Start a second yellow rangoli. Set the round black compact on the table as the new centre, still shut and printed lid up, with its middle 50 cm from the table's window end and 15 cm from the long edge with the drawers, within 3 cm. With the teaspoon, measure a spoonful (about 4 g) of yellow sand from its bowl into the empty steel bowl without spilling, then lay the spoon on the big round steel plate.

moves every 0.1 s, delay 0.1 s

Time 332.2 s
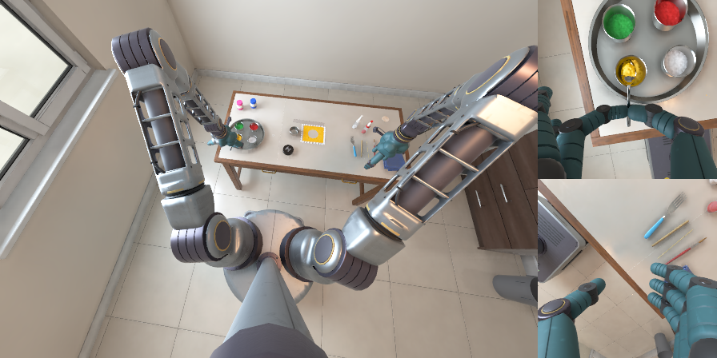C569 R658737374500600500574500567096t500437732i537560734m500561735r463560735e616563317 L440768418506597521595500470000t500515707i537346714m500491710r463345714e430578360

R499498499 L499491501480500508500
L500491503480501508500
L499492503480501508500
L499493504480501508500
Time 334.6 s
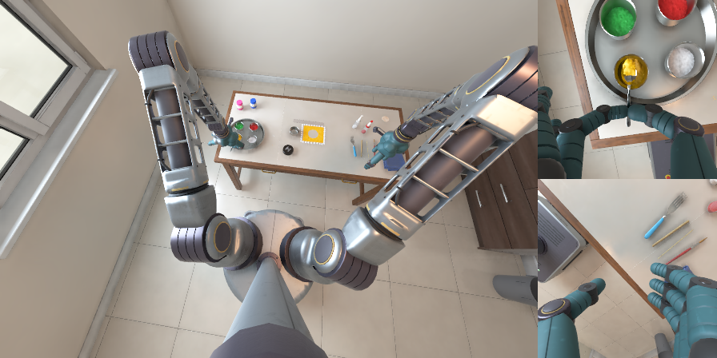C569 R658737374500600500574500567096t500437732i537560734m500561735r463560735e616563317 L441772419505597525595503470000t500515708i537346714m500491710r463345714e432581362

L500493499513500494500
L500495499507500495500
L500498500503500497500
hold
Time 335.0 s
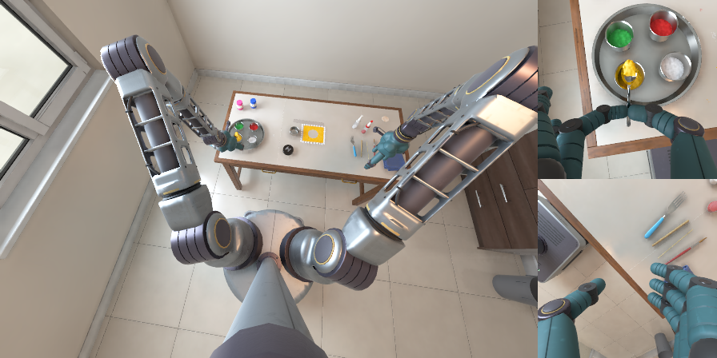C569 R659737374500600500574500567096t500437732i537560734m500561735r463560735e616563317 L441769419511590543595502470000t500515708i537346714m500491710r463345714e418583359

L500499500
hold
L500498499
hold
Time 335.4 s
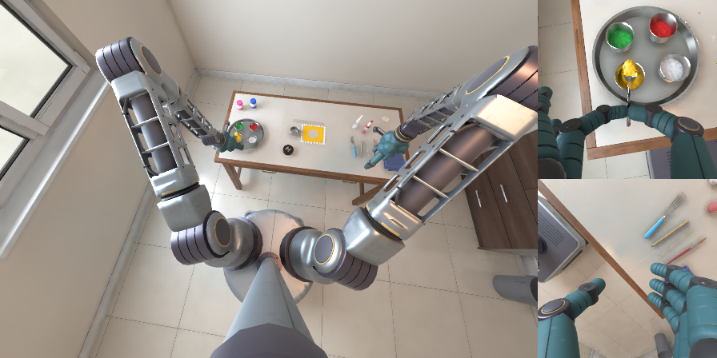C569 R658737374500600500574500567096t500437732i537560734m500561735r463560735e616563317 L441769419512589543595501470000t500515708i537346714m500491710r463345714e416583358

hold
L501499499
hold
hold
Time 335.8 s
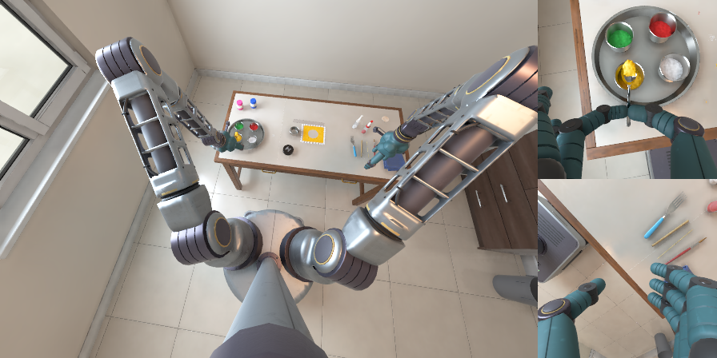C569 R659737374500600500574500567096t500437732i537560734m500561735r463560735e616563317 L441770419512589543595501470000t500515708i537346714m500491710r463345714e416583358

hold
R499498499 L500495500498500500500
L500491502496501500500
L500485505493502501500
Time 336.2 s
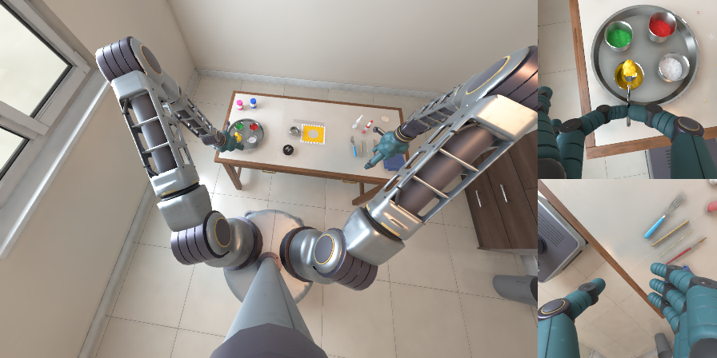C569 R658737374500600500574500567096t500437732i537560734m500561735r463560735e616563317 L442769419512590542595501470000t500515708i537346714m500491710r463345714e416583358

L502482505492502501500
L510483506493502501500
L518488505495501501500
L529495505
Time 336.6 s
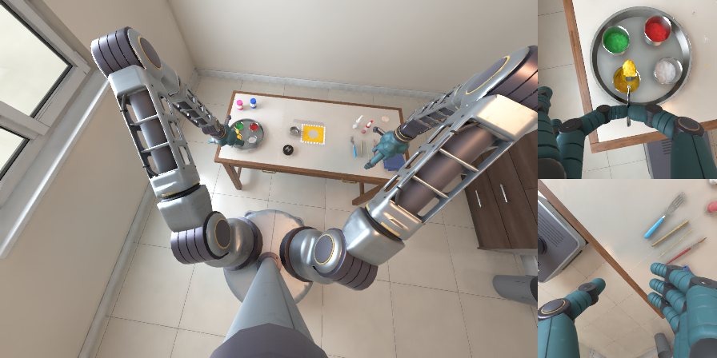C569 R658737374500600500574500567096t500437732i537560734m500561735r463560735e616563317 L444763421513594532595498467000t500515708i537346714m500491710r463345714e420577356

L537498505499500501500
L543499505
L546498506500500502500
L547499505
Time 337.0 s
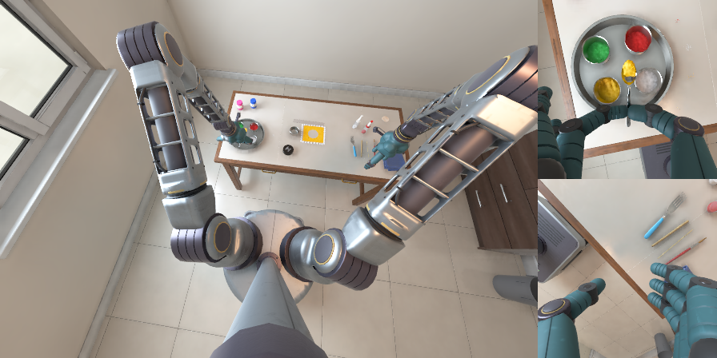C569 R658737374500600500574500567096t500437732i537560734m500561735r463560735e616563317 L459763423512594530595498468000t500515708i537346714m500491710r463345714e433575359

L547498506500500502500
L546499505
L545498506500500501500
L545499506499500501500
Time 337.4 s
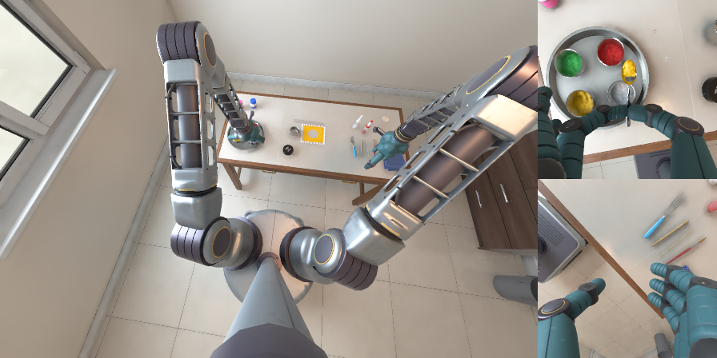C569 R658737373500600500574500567096t500437732i537560734m500561735r463560735e616563317 L478763426510595530595500468000t500515708i537346714m500491710r463345714e454575362

L545498506
L547499506500500501500
L546499505
L546498506501500501500
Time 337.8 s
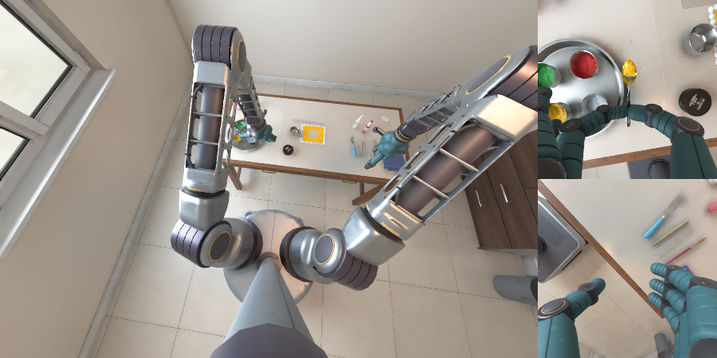C569 R658737373500600500574500567096t500437732i537560734m500561735r463560735e616563317 L497763428509596528595500468000t500515708i537346714m500491710r463345714e473577361

L545498505
L546498506500501501500
L545499506
L545499506500500501500
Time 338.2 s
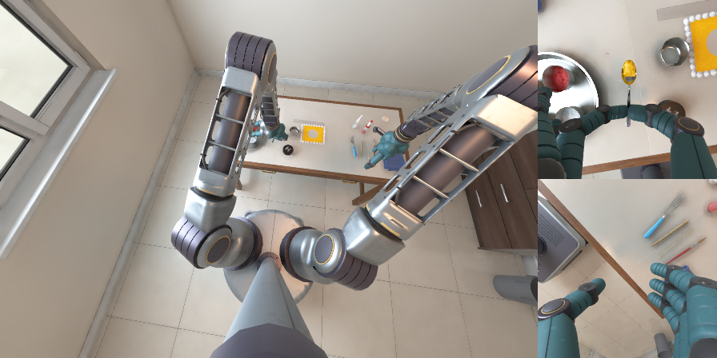C569 R658737373500600500574500567096t500437732i537560734m500561735r463560735e615562317 L515764431508596527595501468000t500515708i537346714m500491710r463345714e492579358

L544500505e540515490
L538501505e532515492
L531504504e525517495
L524508502e520518498
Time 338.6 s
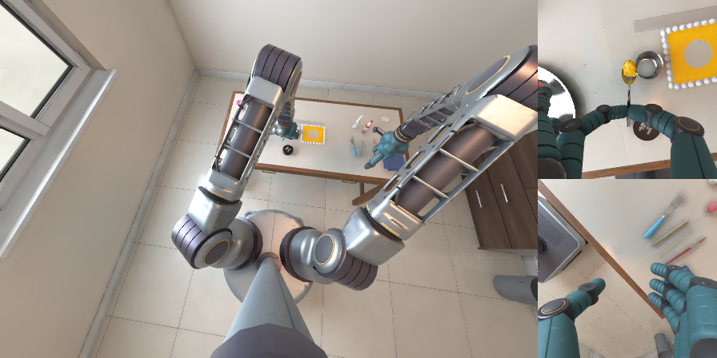C569 R658738374500600500574500567096t500437732i537560734m500561735r463560735e615562317 L532765433507596526595502468000t500515708i537346714m500491710r463345714e507584353

L521509502e516518500
L515507502e511515501
L510505500e508513501
L505500501e504508501
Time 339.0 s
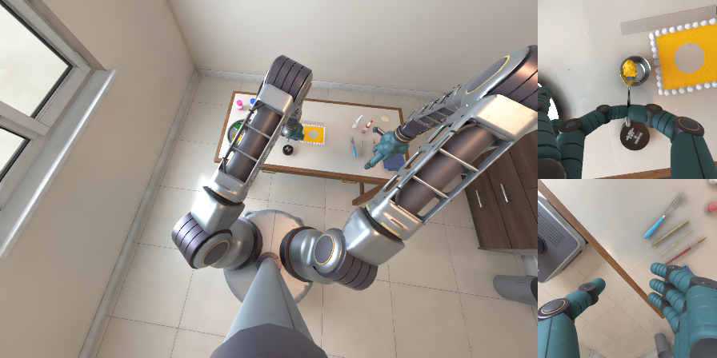C569 R658738373500600500574500567096t500437732i537560734m500561735r463560735e615562317 L540769434507596527595502468000t500515708i537346714m500491710r463345714e515590352

Le501505502
L499498499
hold
hold
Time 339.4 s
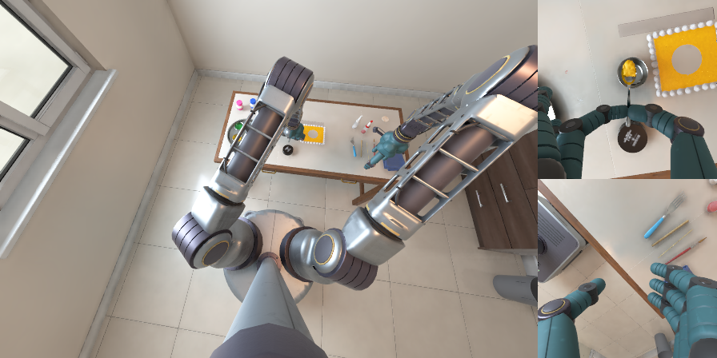C569 R658738374500600500574500567096t500437732i537560734m500561735r463560735e615563317 L542769434507596527595502468000t500515708i537346714m500491710r463345714e516591352

hold
hold
L497497500
hold
hold
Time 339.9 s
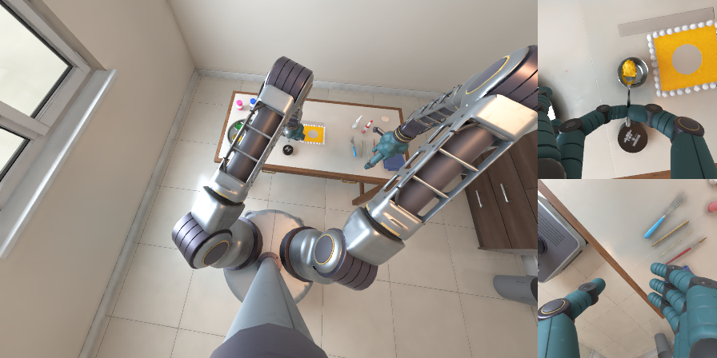C569 R658738373500600500574500567096t500437732i537560734m500561735r463560735e615563317 L541769434507596527595502468000t500515708i537346714m500491710r463345714e515591352

hold
hold
L499498499500500504500
L499496499499501509500
L501495499499501514500e551522472
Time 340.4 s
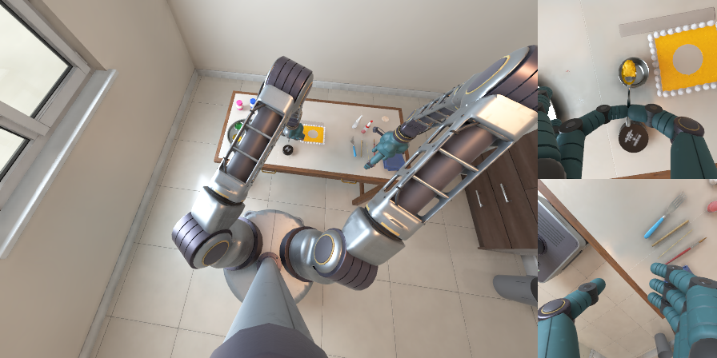C569 R658738373500600500574500567096t500437732i537560734m500561735r463560735e615563317 L541769434506596527595503468000t500515708i537346714m500491710r463345714e517591351

L501493502500501518500e558530465
R499498499 L500494501500501521500
L500494502500502522500
L500495501500502522500
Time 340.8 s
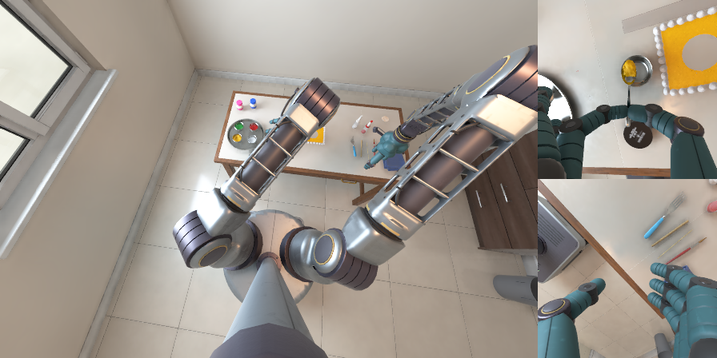C569 R658738374500600500574500567096t500437732i537560734m500561735r463560735e615563317 L540768434486596525591522466000t500515708i537346714m500491710r463345714e536600340

L500495501501502522500
L501495500502504521500
L501495500503505521500
L501495501503506521500
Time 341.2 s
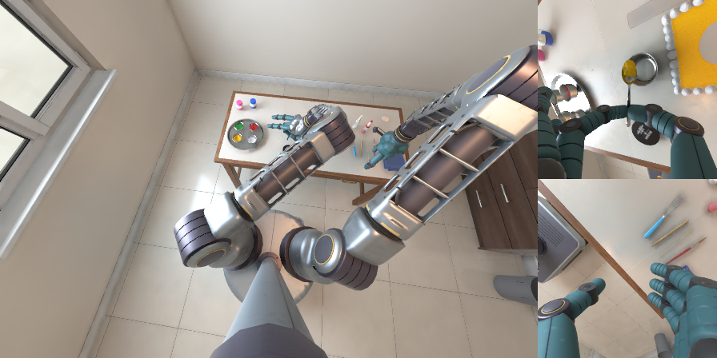C569 R658738373500600500575500567096t500437732i537560734m500561735r463560735e615562317 L539766435460588525580547463000t500515708i537346714m500491710r463345714e550617329

L501495501503507520500
L501495501504508520500
L500496500504507520500
L500496500504507520500
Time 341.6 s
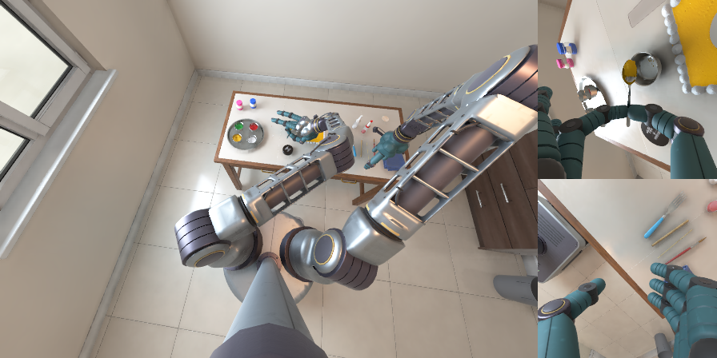C569 R657738373500600500574500567096t500437732i537560734m500561735r463560735e615562317 L538764436440573532561568459000t500515708i537346714m500491710r463345714e557635322

L499496500503507520500
L499496500503508519500
L499497500503508520500e489548502
L498497500503507520500e483546509
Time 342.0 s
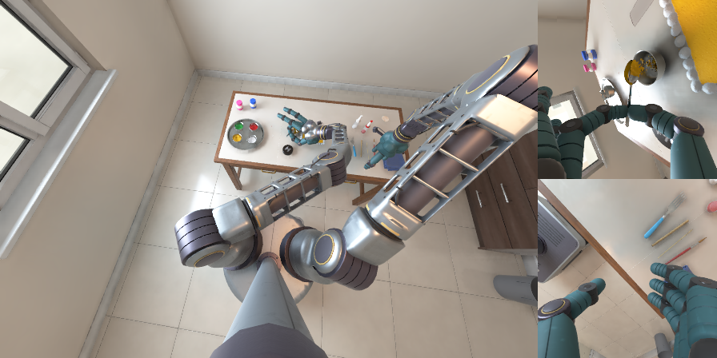C569 R657738374500600500574500567096t500437732i537560734m500561735r463560735e614562317 L538762436426554541537582457000t500515708i537346714m500491710r463345714e558654318

L497498500503506519500e478544515
L497499499502506516500e478536518
L498497500502505512500e479526519
hold
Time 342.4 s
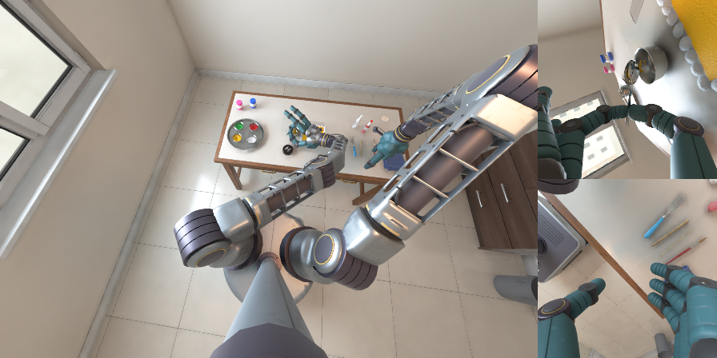C569 R657737374500600500574500567096t500437732i537560734m500561735r463560735e614562317 L538761437419533549510590457000t500515708i537346714m500491710r463345714e552667321

hold
hold
hold
hold
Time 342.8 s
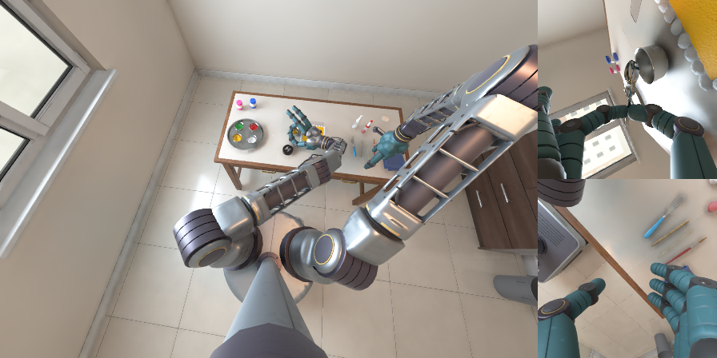C569 R657737374500600500574500567096t500437732i537560734m500561735r463560735e614562317 L538761437419528551505591458000t500515708i537346714m500491710r463345714e550670324

hold
L498497499
hold
L498497498
hold
